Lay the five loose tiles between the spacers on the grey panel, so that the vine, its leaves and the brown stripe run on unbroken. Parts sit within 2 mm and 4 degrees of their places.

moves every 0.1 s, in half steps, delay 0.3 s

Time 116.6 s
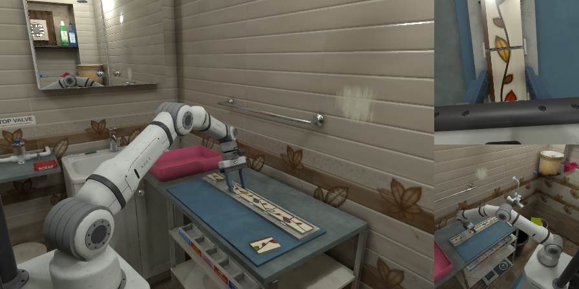C516 R521629530519593469416499445055e468540472

hold
hold
R500488498
R500468498
R501450492500496500500
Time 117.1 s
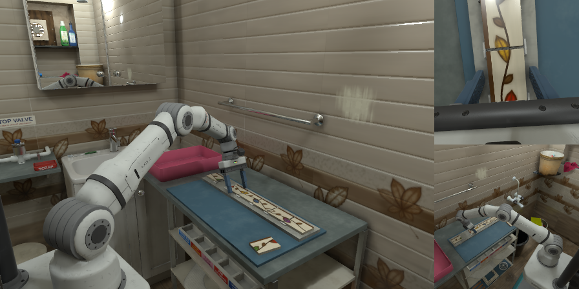C516 R521629530519593469416499445068e468540472

R502446482500486500500
R506458459502476500500
R509474435502466500500
R511488416502462502500
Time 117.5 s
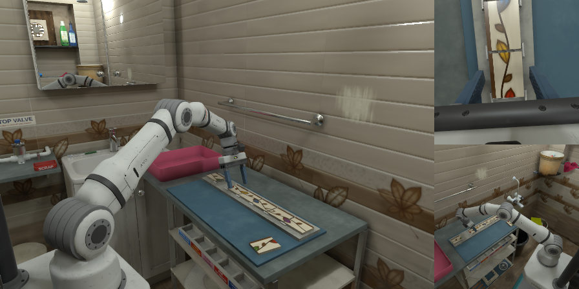C516 R521623529519593470418498443068e467537471

R510496408500460502500
R512498406500462502500
R512498404500462502500
R514498404502462502500
